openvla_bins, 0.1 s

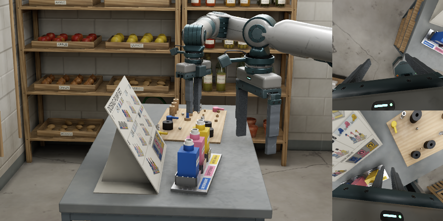R 95 -6 1942, 0 96 27, 73 -18 66, 24. L 212 69 1320, 0 96 27, -36 -26 90, 128. Base. Camera 679, 0 -96 -27

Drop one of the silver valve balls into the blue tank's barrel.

125 128 146 128 123 126 48 128 128 128 128 128 128 255 128 128 128
